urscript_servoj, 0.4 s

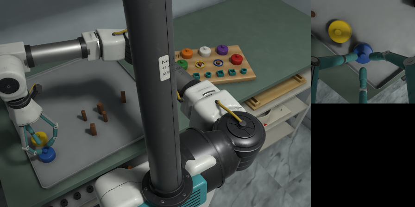R joints 103 0 -85 83 -88 96 64, 466 186 70, 0 0 -100, -94 -34 0, 26, tips 0 -19 200, 17 10 200, -17 10 200. Torso joints 217. Base. Camera -164 134 836, 59 -33 -74, -49 -87 0
servoj([1.7993, -0.0044, -1.4807, 1.4495, -1.5315, 1.6680, 1.1133])
rq_move(217)
set_thumb([0.000, -0.019, 0.200])
set_index([0.017, 0.010, 0.200])
set_middle([-0.017, 0.010, 0.200])
set_torso([0.217])
set_base([0.000, 0.000, 0.0000])

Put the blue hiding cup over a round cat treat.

servoj([1.7842, -0.0038, -1.4923, 1.4517, -1.5451, 1.6531, 1.1126])
set_base([0.000, 0.000, 0.0001])
